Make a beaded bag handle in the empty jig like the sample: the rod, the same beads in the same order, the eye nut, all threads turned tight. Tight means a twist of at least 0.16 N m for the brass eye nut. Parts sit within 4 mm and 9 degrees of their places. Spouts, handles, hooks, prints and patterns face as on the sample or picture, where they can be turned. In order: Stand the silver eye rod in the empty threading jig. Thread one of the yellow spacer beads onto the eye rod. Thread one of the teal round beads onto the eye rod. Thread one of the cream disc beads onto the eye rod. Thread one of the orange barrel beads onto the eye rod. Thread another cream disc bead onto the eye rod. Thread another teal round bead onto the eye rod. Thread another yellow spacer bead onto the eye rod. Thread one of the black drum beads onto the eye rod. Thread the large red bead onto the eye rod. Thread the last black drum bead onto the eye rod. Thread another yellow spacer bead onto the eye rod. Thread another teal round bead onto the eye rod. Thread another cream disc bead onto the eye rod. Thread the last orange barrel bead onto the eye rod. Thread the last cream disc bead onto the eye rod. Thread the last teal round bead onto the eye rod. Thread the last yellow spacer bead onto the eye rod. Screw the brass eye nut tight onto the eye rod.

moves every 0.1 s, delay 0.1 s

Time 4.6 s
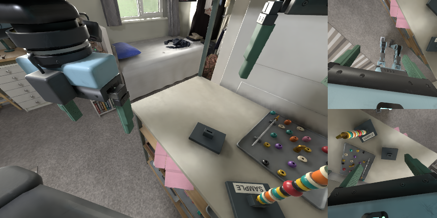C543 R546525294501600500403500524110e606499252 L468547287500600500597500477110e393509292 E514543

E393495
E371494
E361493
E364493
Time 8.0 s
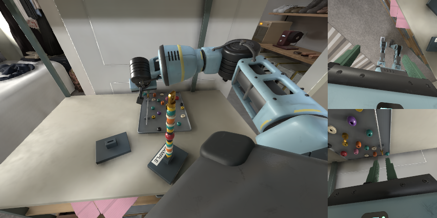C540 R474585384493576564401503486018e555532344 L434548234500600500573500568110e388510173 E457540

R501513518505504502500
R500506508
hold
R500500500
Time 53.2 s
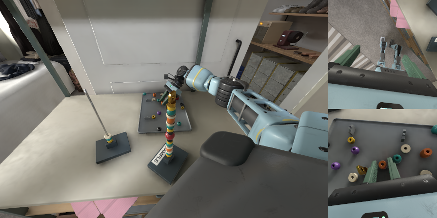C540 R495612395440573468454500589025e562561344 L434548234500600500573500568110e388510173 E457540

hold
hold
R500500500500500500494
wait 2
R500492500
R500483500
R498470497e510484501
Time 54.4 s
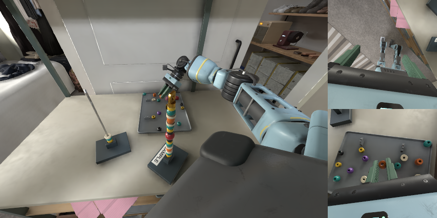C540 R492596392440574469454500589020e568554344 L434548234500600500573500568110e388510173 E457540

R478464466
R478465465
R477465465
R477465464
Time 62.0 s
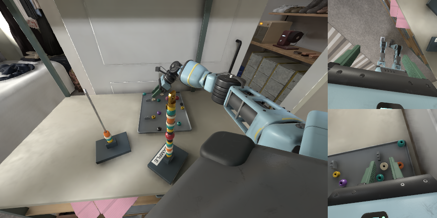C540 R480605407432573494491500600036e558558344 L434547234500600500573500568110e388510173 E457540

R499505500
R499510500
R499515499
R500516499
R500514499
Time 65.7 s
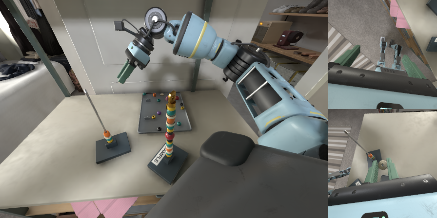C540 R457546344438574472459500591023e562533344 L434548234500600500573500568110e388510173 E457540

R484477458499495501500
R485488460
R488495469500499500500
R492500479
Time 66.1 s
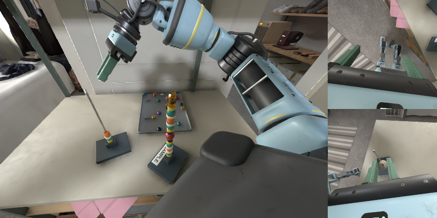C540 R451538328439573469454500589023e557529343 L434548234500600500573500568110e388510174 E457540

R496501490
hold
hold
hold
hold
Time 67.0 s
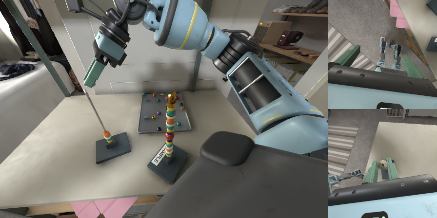C540 R446539321440573468453500588023e553528343 L434548234500600500573500568110e388510173 E457540

R491504496
R496506497
R499507498
R499509499
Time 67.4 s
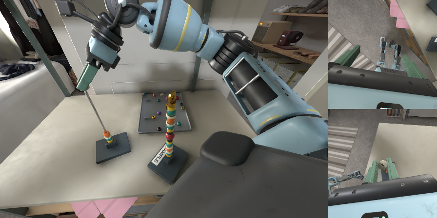C540 R443541319440573469453500589023e549528343 L434548234500600500573500568110e388510173 E457540

R499512500
R500517500e504504501
R501529499
R501540499
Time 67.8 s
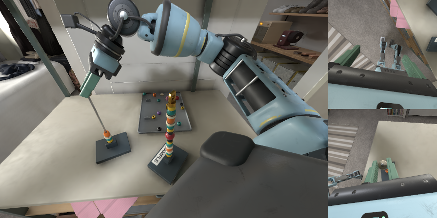C540 R443547319440574469454500589023e550529343 L434547234500600500573500568110e388509173 E457540

R500547500
R500551501
R500552500
R501550500e504519501
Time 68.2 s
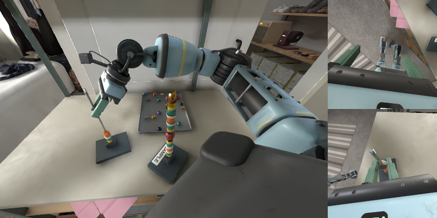C540 R443567319440573469453500589023e553538345 L434547234500600500573500568110e389510173 E457540

R501543500e505517501
R500534500e503513501
R500525500
R500512500500500500513
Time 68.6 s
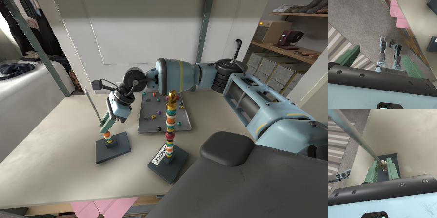C540 R443585319440573469454500589023e554546345 L434547233500600500573500568110e389509173 E457540

hold
R500502500
hold
R500500500
hold
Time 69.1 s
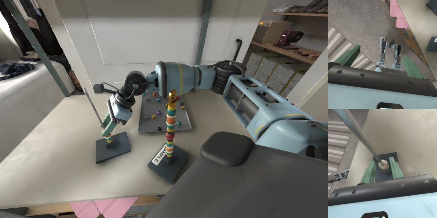C540 R443586319440573468454500589036e554547345 L434547234500600500573500568110e389509173 E457540

hold
R507499504
R516499508500500500497
R530499514
R540500519
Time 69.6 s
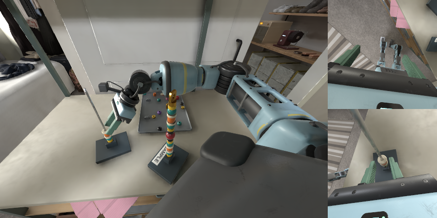C540 R448586321440573468453500589033e557547345 L434547233500600500573500568110e389509173 E457540

R547503522
R550506521e550501489
R551508521
R550509521
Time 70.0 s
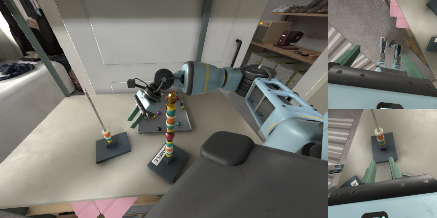C540 R468589331439573469454500589033e576549343 L434548234500600500573500568110e388510174 E457540

R551511521
R550508521
R551508521
R550508521
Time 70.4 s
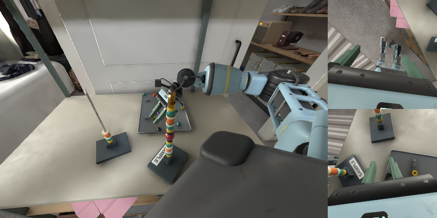C540 R489593340440573468453500589033e595550335 L434548234500600500573500568110e388510173 E457540

R550508521
R548510520
R539515517
R529520512
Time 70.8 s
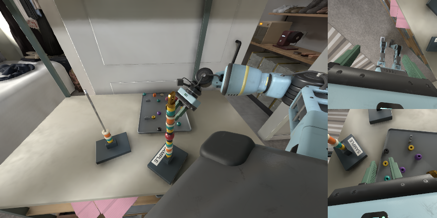C540 R510597350439573468454500589033e608548326 L434548234500600500573499568110e388510174 E457540

R516521506
R506518503
R501511501
R500504500
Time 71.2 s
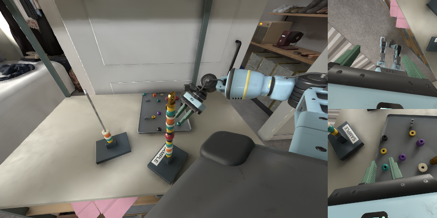C540 R516605352440573468453500588033e611548324 L434548234500600500573500568110e388510173 E457540

hold
hold
R500505501
R500510501
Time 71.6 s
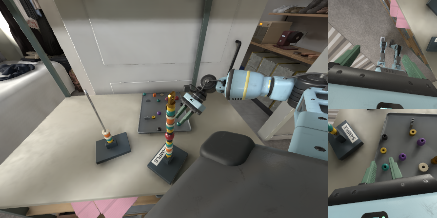C540 R516606352440573468453500588033e611548324 L434548234500600500573500568110e388510174 E457540

R501514501
R501515501
R500513501
R500510500
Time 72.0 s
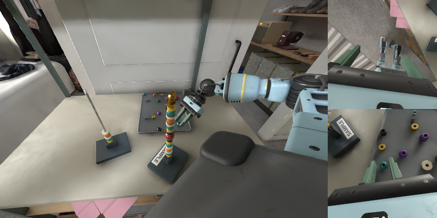C540 R517612353440573468453500588033e610549325 L434548234500600500573500568110e388510174 E457540

hold
hold
R500500500
R500500500500500500484
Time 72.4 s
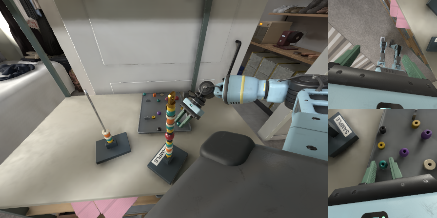C540 R517614352440573468453500588033e610550325 L434548234500600500573500568110e388510174 E457540

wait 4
R500500500500500500494
hold
hold
R500492500
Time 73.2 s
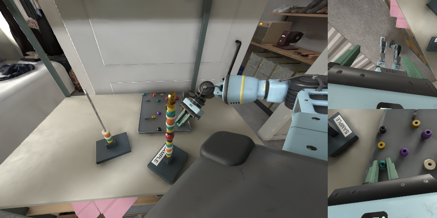C540 R517614352440573468453500588021e610550325 L434548234500600500573500568110e388510174 E457540

R499482500
R496469499
R492460496
R482456492
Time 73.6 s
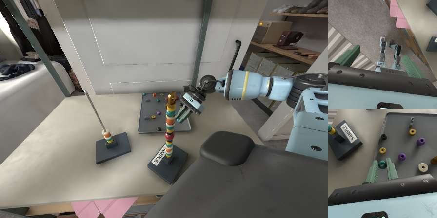C540 R515604352440573468453500589021e610549324 L434548234500600500573500568110e388510173 E457540

R472458488
R466460486
R464461485
R464461484e479496517
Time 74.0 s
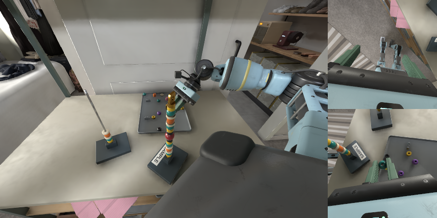C540 R504586347440573468453500589021e607548327 L434548234500600500573500568110e388510174 E457540

R464461485e475491518
R464461485e473490517
R463462484e470490517
R463462485500500501500e467490516
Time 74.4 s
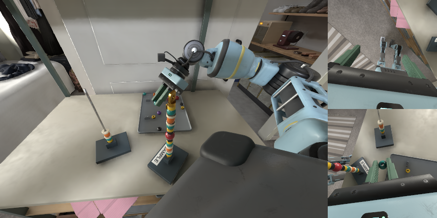C540 R488568340440574468453500589021e597544334 L434547234500600500573500568110e388510173 E457540

R464461485e464488515
R464461485e463485514
R463461485e462481510
R463463485
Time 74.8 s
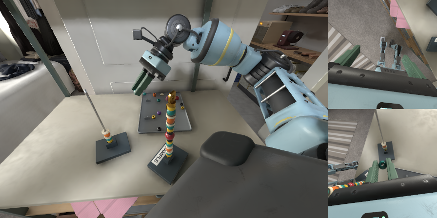C540 R473551333440573468453500588021e581539341 L434548234500600500573500568110e388510173 E457540

R462466484
R461476484
R462485484
R470494487
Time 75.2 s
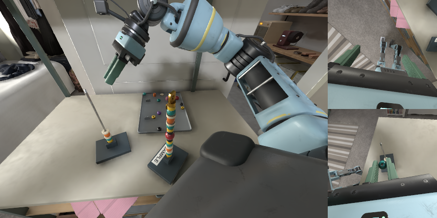C540 R456539325440573468453500588021e563531343 L434548234500600500573500568110e388510174 E457540

R480499491
R490501496
hold
R500500500
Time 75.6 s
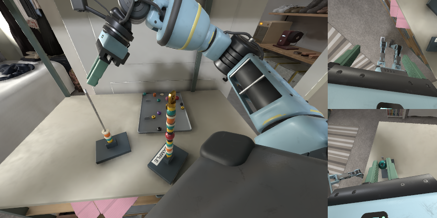C540 R449538322440573468453500588021e554529343 L434548234500600500573500568110e388510173 E457540

hold
R499500499
R495500498
R491500496
R488501494
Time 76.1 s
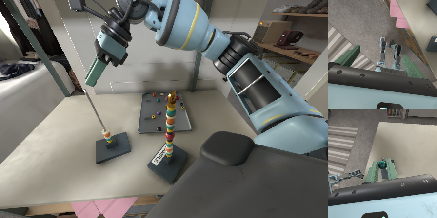C540 R448538321440573468453500588021e553529343 L434548234500600500573500568110e388510173 E457540

R487502494
R491504496
R496506497
R499508498e502500500
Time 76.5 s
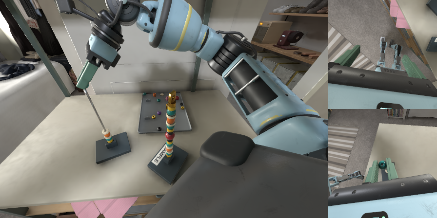C540 R443539319440573468453500588021e549528343 L434548234500600500573500568110e388510173 E457540

R499509499
R499511500
R500517500
R500528500
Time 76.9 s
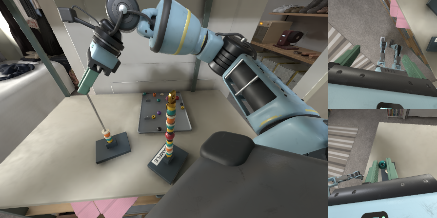C540 R443544319440573468454500589021e549529343 L434547234500600500573500568110e388510173 E457540

R500539500
R500546500
R501549500
R501550499e507519502
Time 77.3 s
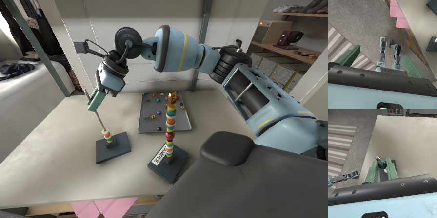C540 R443561319440573468453500589021e552536344 L434547234500600500573500568110e388510173 E457540

R501548500e504516501
R500541500
R500532500
R500521500
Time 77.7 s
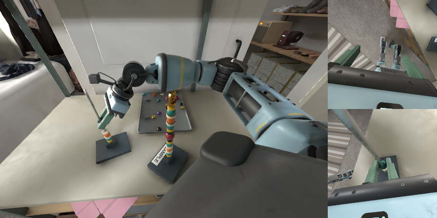C540 R443582319440573468453500589021e554546345 L434547234500600500573500568110e388510173 E457540

R500513500500500500513
R500506500
hold
hold
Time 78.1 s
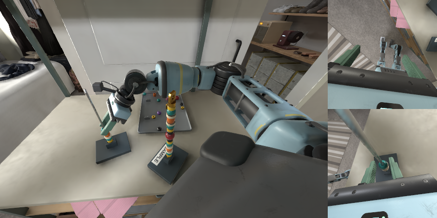C540 R443585319439573468453500589034e554548345 L434547234500600500573500568110e388510173 E457540

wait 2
R507499503
R515499508500500500497
R525499515
R532500522
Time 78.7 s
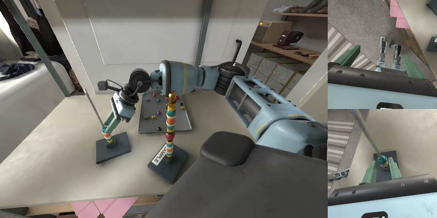C540 R449585322439573468454500589031e560548345 L434548234500600500573500568110e388510173 E457540

R535505531
R534510537
R531512540
R530513540e521503495
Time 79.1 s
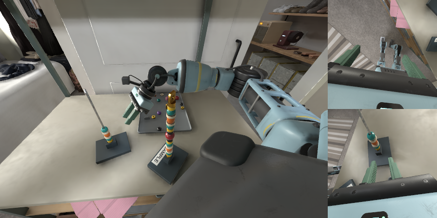C540 R461587335439573468453500589031e571550344 L434547234500600500573500568110e388510173 E457540

R531513540e519501495
R531513541
R530514541
R529515539
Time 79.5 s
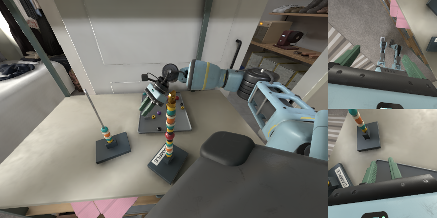C540 R476594355439573468453500588031e581552341 L434548234500600500573500568110e388510173 E457540

R523518530
R516522521
R508522511501500499500
R502518504
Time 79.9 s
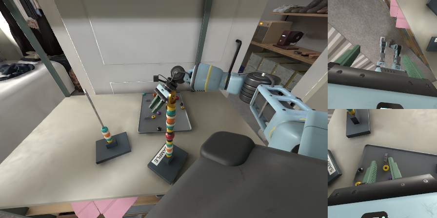C540 R483601365439573468453500588031e582555340 L434548234500600500573500568110e388510173 E457540

R500510501
hold
hold
hold
R500505499
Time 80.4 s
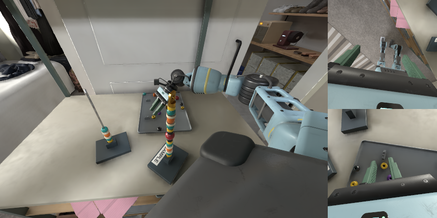C540 R483605365440573468453500588031e582556340 L434548234500600500573500568110e388510173 E457540

R499510499
R499514499
R499515499
R499514499
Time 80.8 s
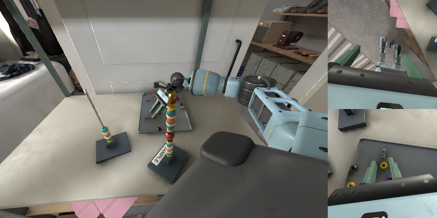C540 R483609365440573468453500588031e581557340 L434548234500600500573500568110e388510173 E457540

R499510500
R500505500
hold
hold
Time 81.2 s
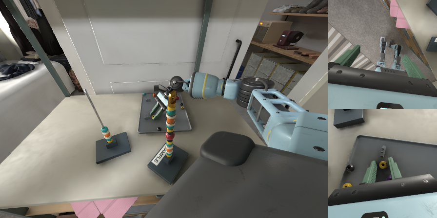C540 R483613365440573468453500588031e581559340 L434548234500600500573500568110e388510173 E457540

R500500500500500500484
hold
hold
hold
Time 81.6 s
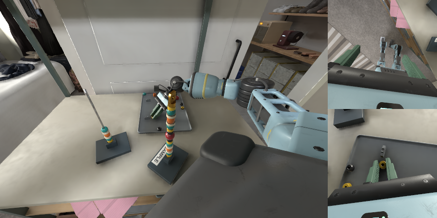C540 R483613365440573468453500588019e581559340 L434548234500600500573500568110e388510173 E457540

hold
R500500500500500500495
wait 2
R500492500
R499482500e503490500
R498468498
R495458494
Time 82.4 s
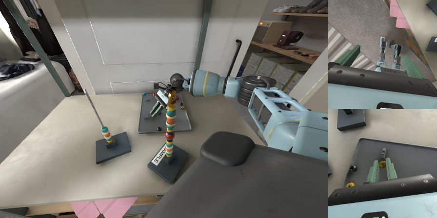C540 R483608365440573469453500588019e581557340 L434548234500600500573500568110e388510173 E457540

R490453488
R485453482
R481454478
R480455476
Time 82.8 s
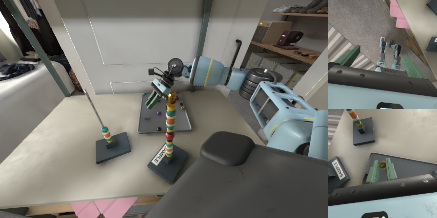C540 R478588359440574469453499589019e582551341 L434548234500600500573500568110e388510173 E457540

R480455475e488483504
R480455475e486481504
R479455475e483481504
R479455476
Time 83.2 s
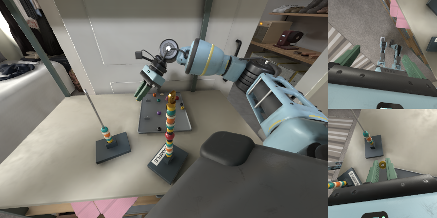C540 R470568348440574469453500589019e577545342 L434548234500600500573500568110e388510173 E457540

R480455476499500501500
R480455476
R479457475
R478460474
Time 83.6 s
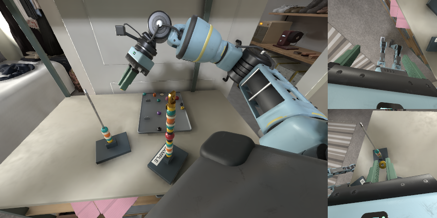C540 R461549337439573468453500589019e568537344 L434548234500600500573500568110e388510173 E457540

R477471472e475481499
R476482472e477483498
R480493476
R486499483
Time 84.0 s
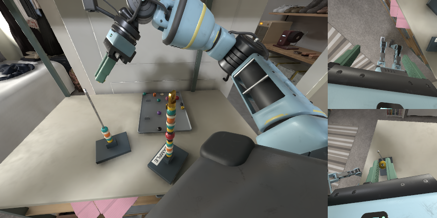C540 R451538325440573468453500588019e558529343 L434547234500600500573500568110e388510173 E457540

R493501492
hold
hold
hold
R496500498
